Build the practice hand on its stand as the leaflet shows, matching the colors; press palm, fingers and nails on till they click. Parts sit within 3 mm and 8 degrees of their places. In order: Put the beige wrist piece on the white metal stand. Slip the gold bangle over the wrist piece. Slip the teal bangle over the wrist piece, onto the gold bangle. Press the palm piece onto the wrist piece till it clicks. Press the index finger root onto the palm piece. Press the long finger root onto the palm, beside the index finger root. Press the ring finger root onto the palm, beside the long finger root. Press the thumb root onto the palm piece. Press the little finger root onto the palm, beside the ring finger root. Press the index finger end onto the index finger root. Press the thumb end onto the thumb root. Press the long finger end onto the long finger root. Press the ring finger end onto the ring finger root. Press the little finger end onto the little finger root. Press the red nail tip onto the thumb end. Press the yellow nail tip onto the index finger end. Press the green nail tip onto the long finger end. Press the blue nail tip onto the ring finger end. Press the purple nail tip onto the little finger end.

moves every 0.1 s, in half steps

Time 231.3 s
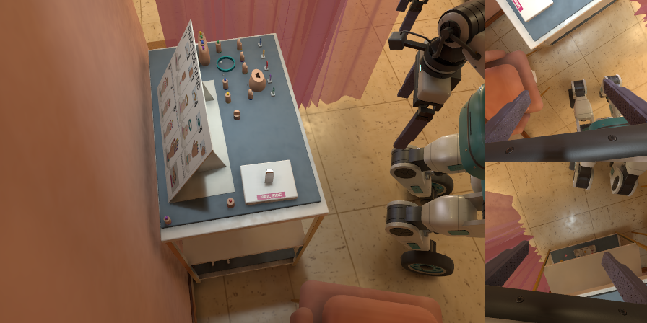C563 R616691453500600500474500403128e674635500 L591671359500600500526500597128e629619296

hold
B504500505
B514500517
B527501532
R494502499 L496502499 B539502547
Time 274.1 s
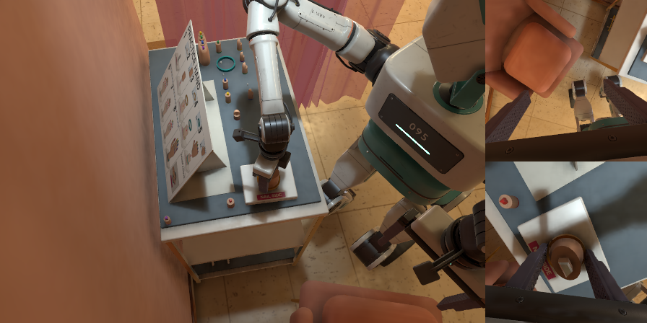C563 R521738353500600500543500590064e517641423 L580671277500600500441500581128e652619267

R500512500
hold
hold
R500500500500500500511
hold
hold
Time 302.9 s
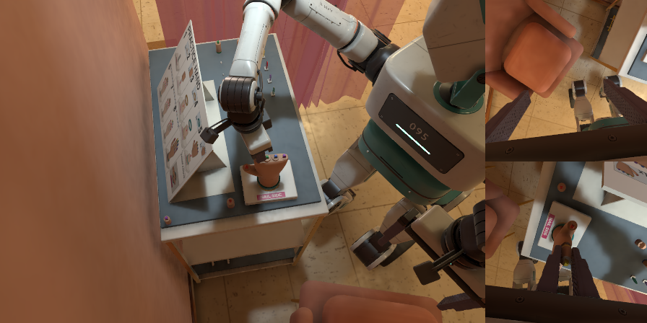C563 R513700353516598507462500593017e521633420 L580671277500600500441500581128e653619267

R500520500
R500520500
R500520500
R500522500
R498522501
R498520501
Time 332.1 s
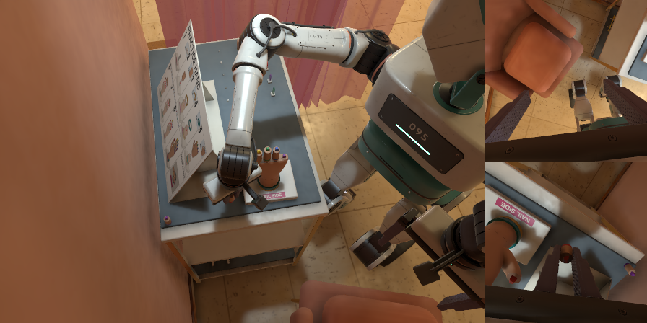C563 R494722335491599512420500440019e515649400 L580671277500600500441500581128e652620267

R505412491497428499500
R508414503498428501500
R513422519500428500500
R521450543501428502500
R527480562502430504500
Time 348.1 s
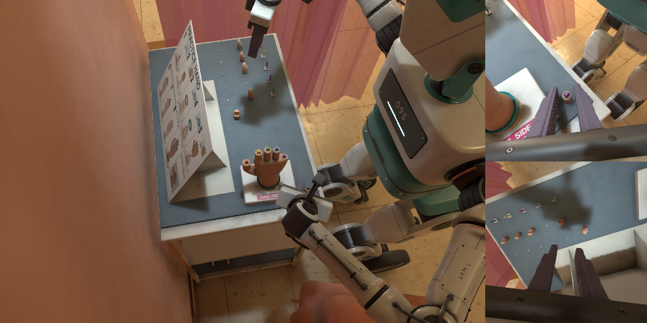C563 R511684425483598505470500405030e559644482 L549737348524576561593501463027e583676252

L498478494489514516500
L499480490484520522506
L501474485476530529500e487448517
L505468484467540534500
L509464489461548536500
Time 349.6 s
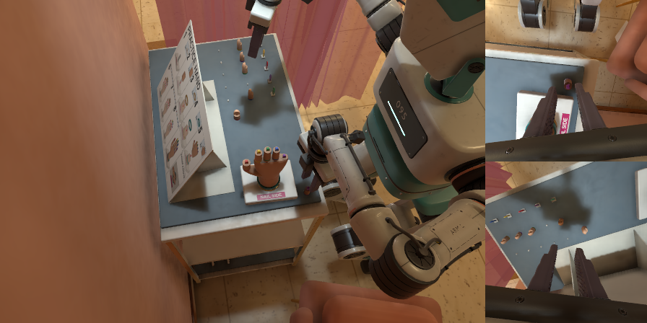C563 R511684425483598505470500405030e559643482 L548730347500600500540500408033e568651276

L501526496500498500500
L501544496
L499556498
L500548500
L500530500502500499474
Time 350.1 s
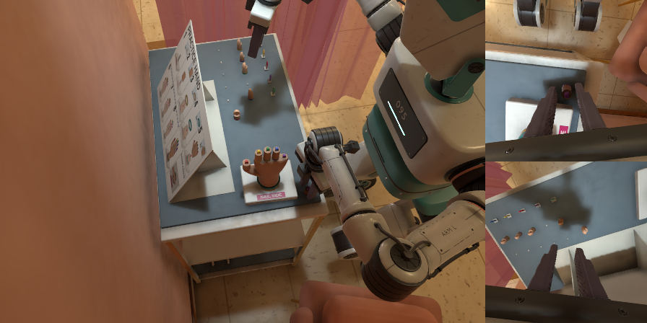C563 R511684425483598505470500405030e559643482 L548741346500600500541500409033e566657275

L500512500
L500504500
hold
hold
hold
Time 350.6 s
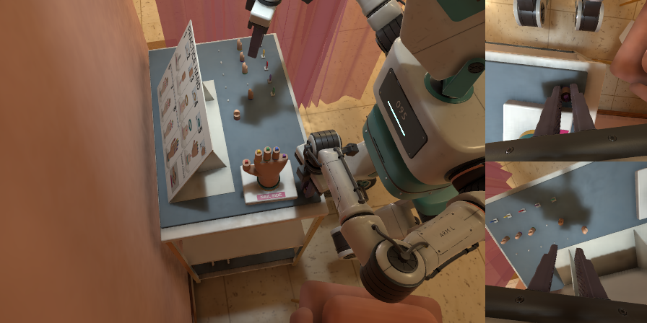C563 R511684425483598505470500405030e559643482 L548743346500600500541500409016e565658275

L500498500
L500488500
L498472501e506478504
L496448501500502500500
L491426505500506500500
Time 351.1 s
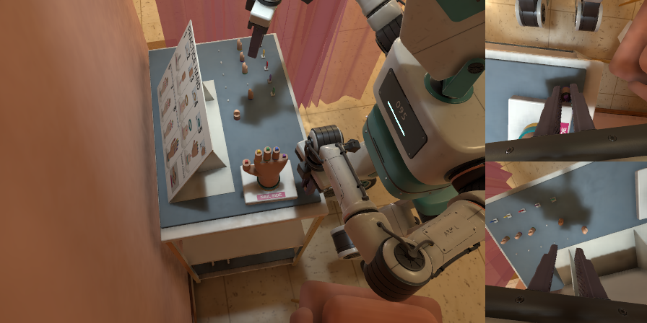C563 R511684425484598505470500405030e559643482 L548737347500600500541500409016e567654275

L485406507500512500500
L480394511498518501500e510456516
L477388512498520501500e510454522
L473386513499520498500e507458527
L467390515499520498500e503464533
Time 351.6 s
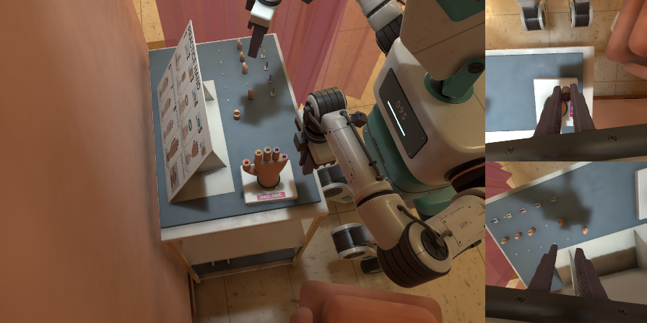C563 R511684425483598505469500405030e559643482 L542707349500600500526500403016e569643279

L461396517500520500500e499466540
L453414518500516500500
L448438515500510500500
L458472512
L471498508499502503500
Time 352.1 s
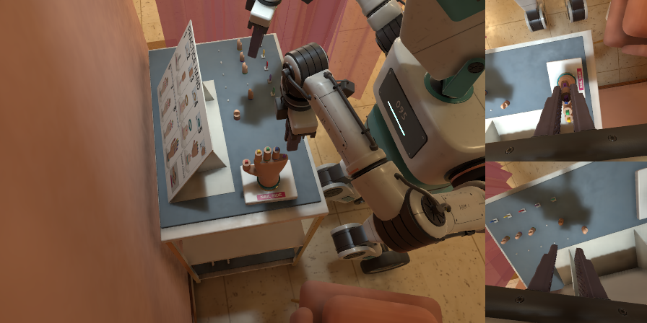C563 R511684425483598505469500405030e559643482 L531687354501600500513500401016e567638291

L484506503
hold
hold
hold
L502514499
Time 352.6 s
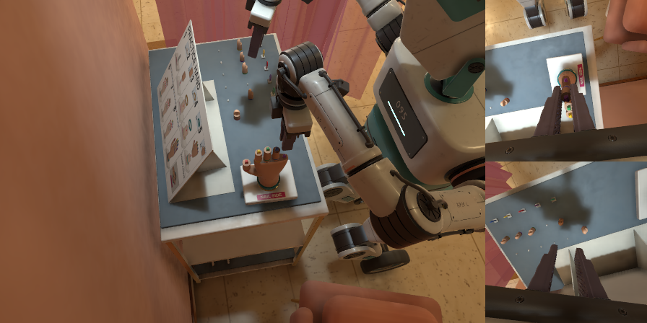C563 R511684425483598505470500405030e559643482 L529688354500600500513500401016e567638292

L503528501
L503542501e496512493
L501548502499498498500e495516491
L500544500e493518492
L500538500e493516492
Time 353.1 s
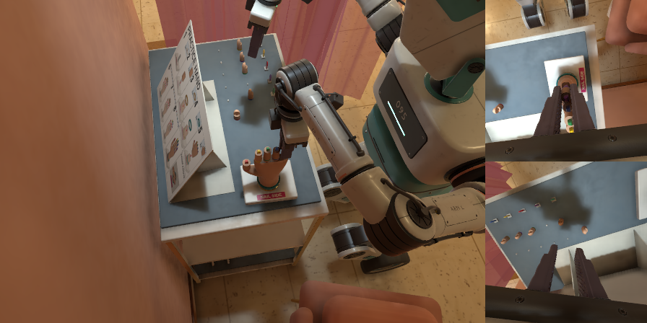C563 R511684425483598505470500405030e559643482 L529699354501600499514499401016e565642290

L500530500e496512493
L500524500e498510494
L500522500e497510497
L500522500e497508497
hold
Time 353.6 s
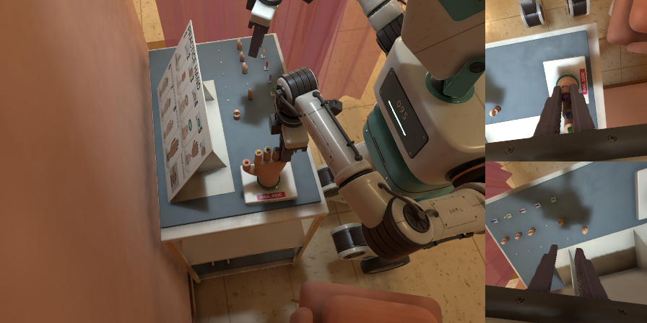C563 R511684425483598505470500405030e559643482 L529703354500600500514500401016e564644289

hold
L500512500
L500504500
L500498500
L500494500
hold
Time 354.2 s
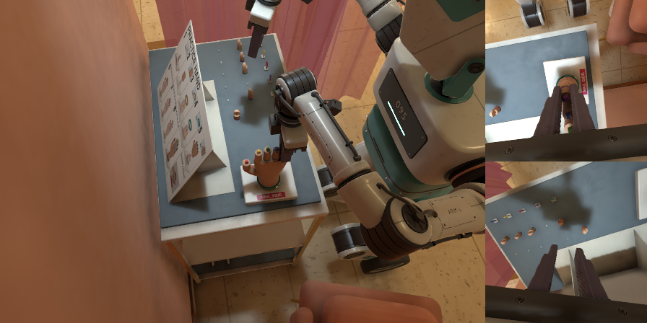C563 R511684425484599505470500405030e559643482 L529703354501600500513500401016e564644289

L500492500
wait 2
R499508511 L500492500500500500510
R496518525500502500500 L500490500
R492532545500510500500 L500478500
R488544565499522498504 L502462499
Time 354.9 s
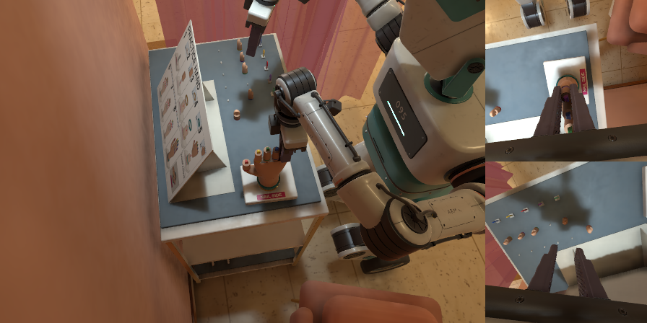C563 R510687429484598505468500405030e560647486 L529703354501600500513500401016e565644289

R487554580497538499500 L509446489
R484564590499550498500 L516446472e520474485
R485566594499556498500 L527454442e532480456
R485564594499558498500 L538468418e542492429
R484564592502558499500 L541482396e550504411
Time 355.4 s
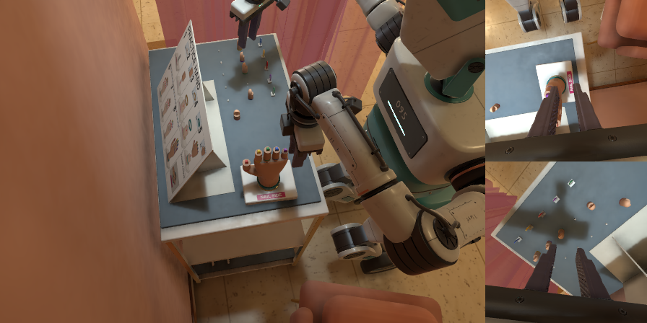C563 R506705455490599510427499431034e567659496 L535689342500600500514500401026e572639280

R484566592502558499500 L541492383e557516407
R482566592503556501500 L542498378e564522409
R482564590505554503500 L540498379e580510416
R485560581505544503500 L540496379e585512425
R487554568503530501500 L540496381e584516436
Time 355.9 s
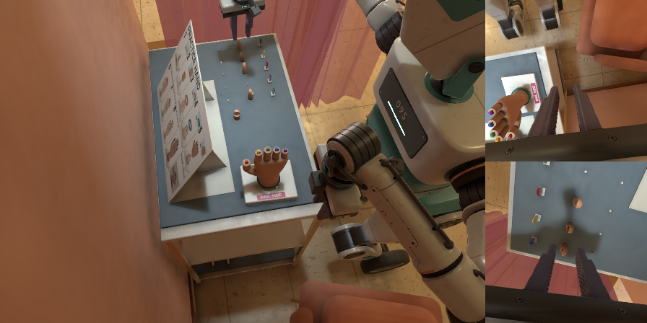C563 R501723480496599516403500476034e572667500 L546687310500600500513500401026e592643255

R488540546503514501500 L537496391e578516451
R494524527 L534494406e567518461
R497512511501500502500 L525494435e545510477
R499502503 L514496461e530498490
L506500481e516494499
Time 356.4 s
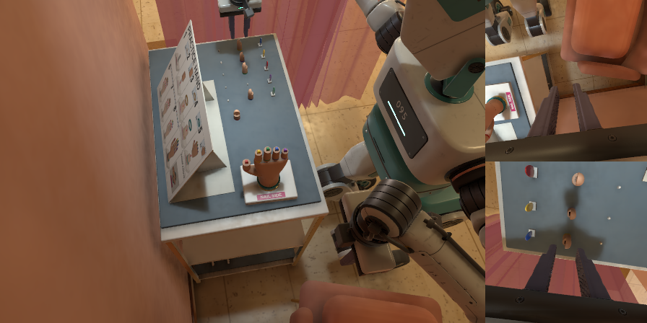C563 R500730487497599517402500483034e573668501 L554685288500600500513500401026e609646246

hold
L500500500
hold
R500502500
R500514500500502500500
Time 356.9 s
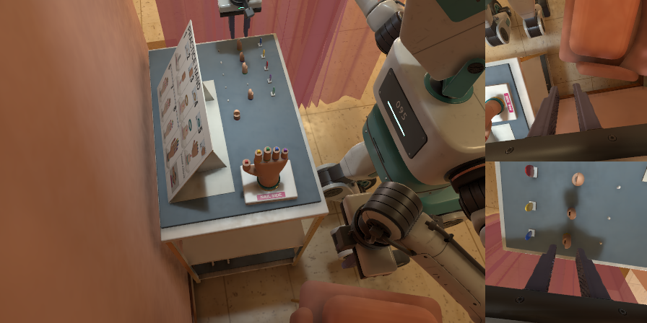C563 R500729487497599517402500482034e573669501 L554685287501600500513500401026e609646246

R500528500
R500544500
R500556500
R500548500500502500500
R500530500500502500473
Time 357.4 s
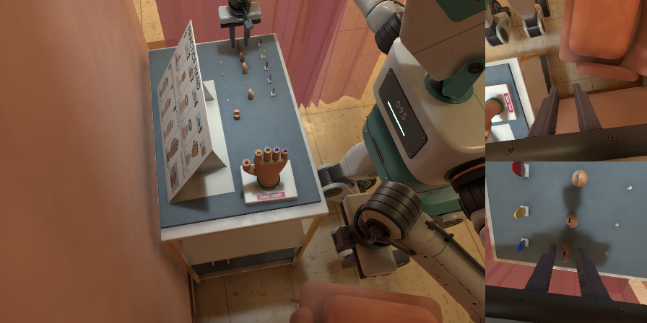C563 R500741487497598517401500484034e572671501 L554685287501600500513500401026e609646246

R500514500
hold
hold
hold
hold
R500496500
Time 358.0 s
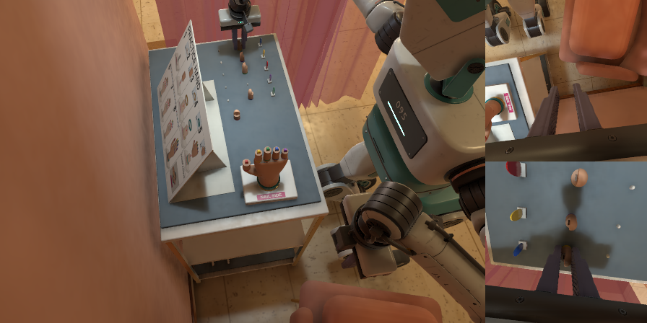C563 R500743487497598517401500484017e572671501 L554686287501600500513500401026e609646246

R500486500
R501472496
R502450476500502500500e494482496
R506434454500506500500e486472490
R509428425499516498500
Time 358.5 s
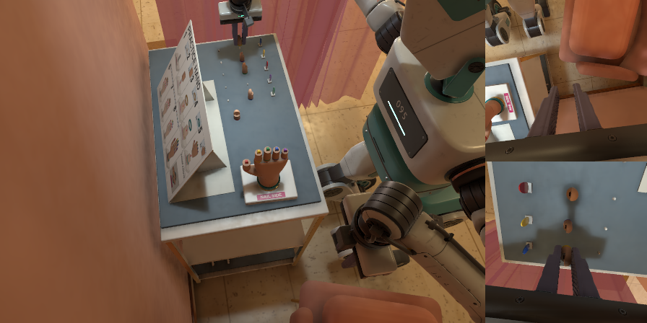C563 R501730480497599517401499488017e571668500 L554686287501600500513500401026e609645246

R511430406497528499500
R509434396496538499500
R509438394494546500500
R506442392496548501500e455456454
R505444391496548501500e457450447
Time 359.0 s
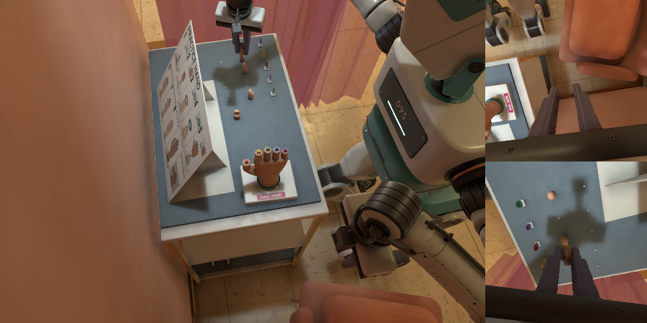C563 R503713450503599514404499527017e560657490 L554686287501600500513499401026e609645246

R507446388496548499500e457452441
R506450386496546499500e457456434
R506454386497546499500e459458429
R506456386497548499500e464460425
R508458386497548499500
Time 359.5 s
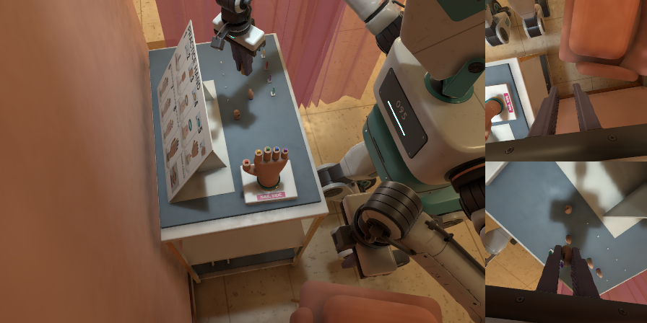C563 R505699419509599509426501567017e548645471 L554686287501600500513499401026e609645246

R509460383500548500500
R511464380500546500500
R511468380499546498500
R513470382501548497500e488474403
R513474382501546497500e495476398
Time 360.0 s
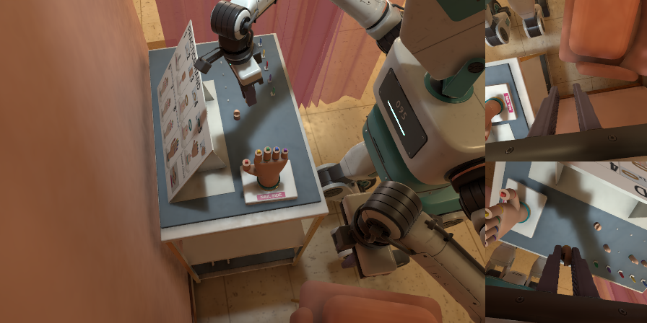C563 R508690385515599505463500593017e542636445 L554685287501600499513499401026e609645246

R514476379501542497500
R515482381501538497500
R516488391499526498500
R515494406500514500500
R512500435500506500500
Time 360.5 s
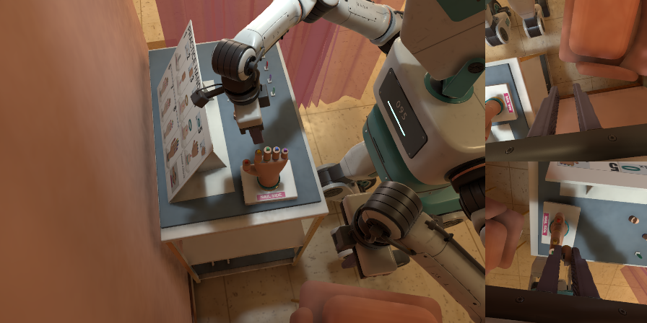C563 R513686356518598503487499599017e543636416 L554685287501600500513499401026e609645246

R508502461
R502502482
hold
hold
hold
R500510500
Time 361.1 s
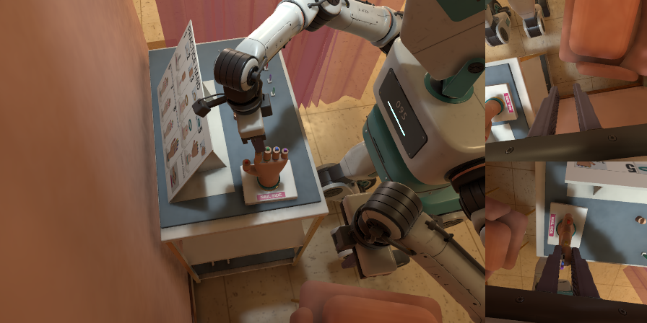C563 R513686352518598502488500599017e544637410 L554685287501600500513500401026e609645246

R500522500500498500500
R498526501
R500524500
R499522498
R500520500
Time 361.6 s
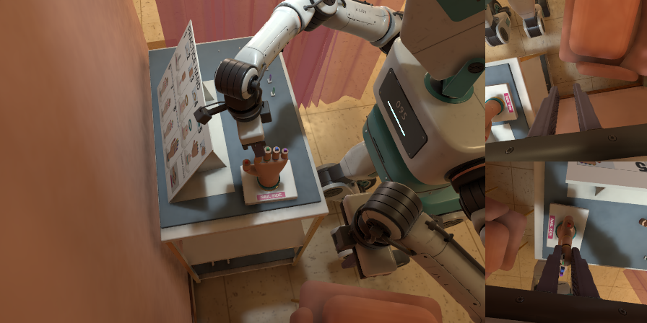C563 R513692352518598502487500599017e542639412 L554685287501600500513500401026e609646246

R498520501
R498522501
R498524501
R498520501
R498512501
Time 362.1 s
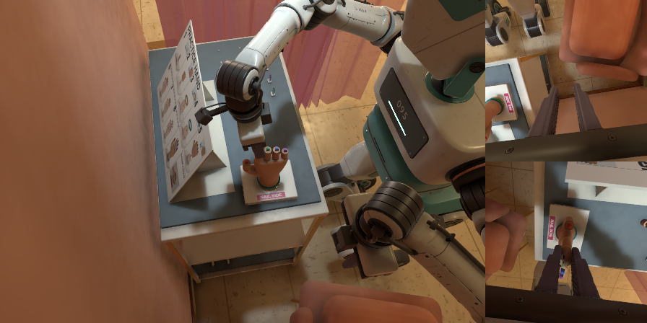C563 R513693352517598502487501599017e541639413 L554685287501600500513500401026e609645246

R498504501
R498498501
R498494501
hold
hold
R498494501499500503511
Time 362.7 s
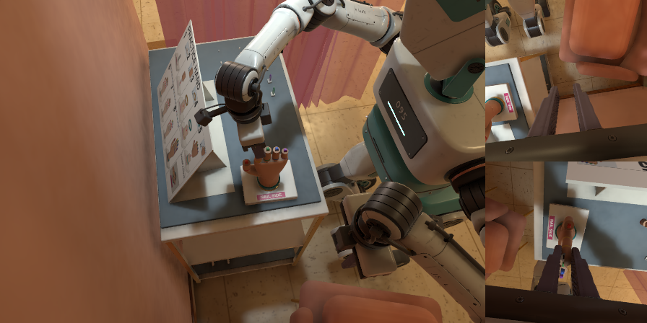C563 R513693352518598503487500599017e542639413 L554685287501600500513500401026e609646246

hold
R498494501500500500500
hold
R500492500
R500480500
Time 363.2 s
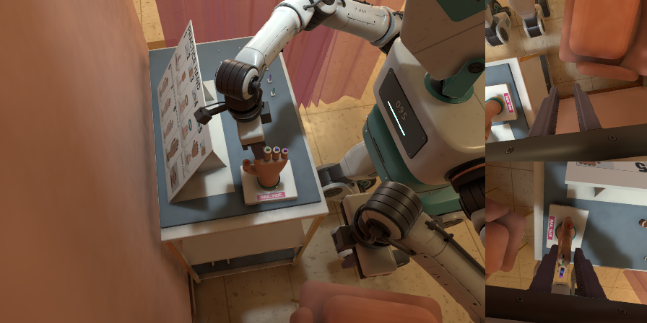C563 R513692352517598502487500599028e542639413 L554685287501600500513500401026e609645246

R497462505
R492440515499500503500
R487446542500500506500
R479474577499502511500e503468577
R476510599498502513509e501474616
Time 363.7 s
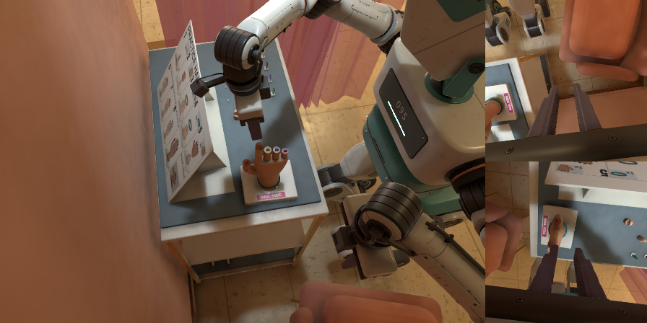C563 R510681362512599502487500599028e544633420 L554686287501600500513500401026e609646246

R480542604499502515500
R485566600499502515500
R487576593499502515500
R486584589499504517500
R484588584499504517500
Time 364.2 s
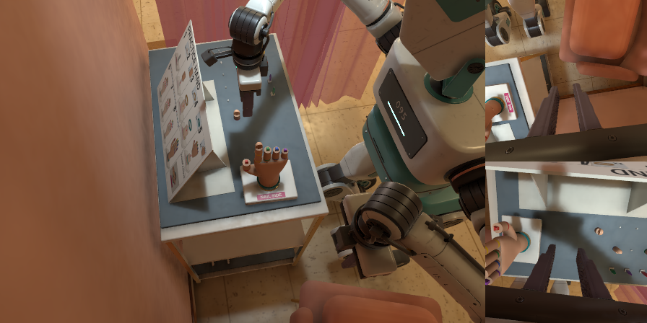C563 R505698389497600500490500600037e546635453 L554685287501600500513500401026e609646246

R481590580499502515500
R477592575499502515500e517536576
R476590567498502513500e514536561
R476582554499500509500e506536544
R482566540499500504500
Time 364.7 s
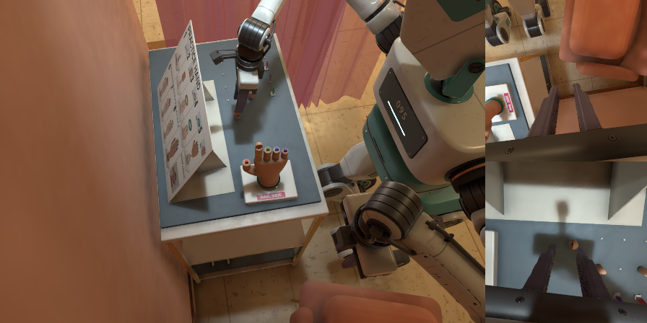C563 R499723408484599498492500600037e549645473 L554685287501600500513500401026e609645246

R489544523
R495524510
hold
R498500501
hold
